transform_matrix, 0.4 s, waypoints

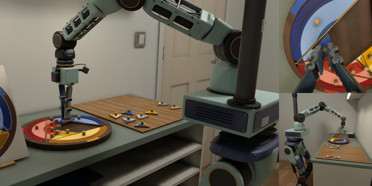R 565 276 62, 0 1 -100, -100 3 0, 10. Base. Camera -410 918 410, 66 -72 -22, -73 -68 4
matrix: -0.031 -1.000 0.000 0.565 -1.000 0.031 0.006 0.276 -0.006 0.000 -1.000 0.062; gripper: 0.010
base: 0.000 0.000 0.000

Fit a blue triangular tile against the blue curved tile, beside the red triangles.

matrix: -0.029 -1.000 0.003 0.565 -1.000 0.029 0.010 0.276 -0.010 -0.003 -1.000 0.058; gripper: 0.007
